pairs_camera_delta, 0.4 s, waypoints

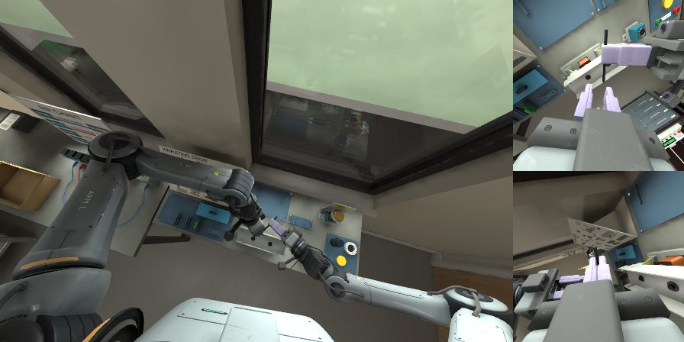R 65 213 694, -66 -50 56, 24 57 79, 5. L 2 223 657, 19 60 78, 53 61 -59, 24. Base. Head 8 69. Camera 967, 0 -36 -93

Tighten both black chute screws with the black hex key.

R: position x=-14 y=+3 z=+6 rotation rx=+0.3 ry=-0.1 rz=+1.0 grip=-5 | L: position x=+2 y=-2 z=+1 rotation rx=-0.7 ry=-2.6 rz=-8.5 | base forward=+0 left=+0 turn_left=+0.0
